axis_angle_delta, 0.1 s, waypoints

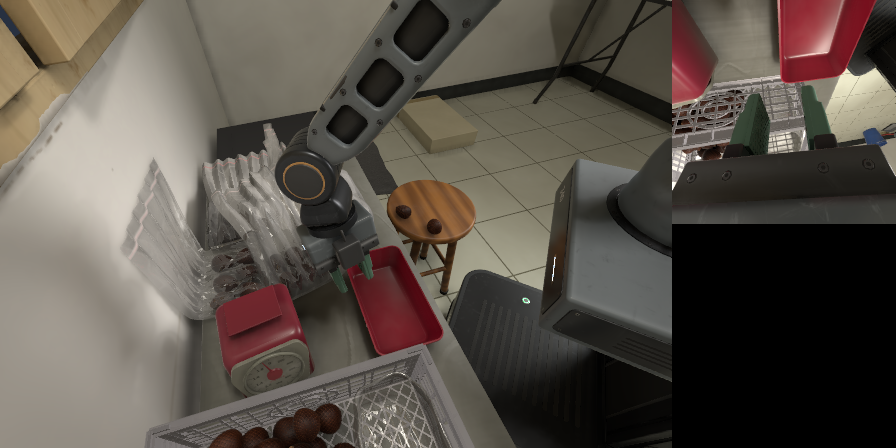R 434 241 699, -27 3 -96, -57 -81 13, 34. Camera 309 464 1089, 37 -57 -74, -87 -49 -6

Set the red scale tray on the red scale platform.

position: 0.3 -0.9 -5.8; rotation: -0.05 0.38 -0.92 4.8
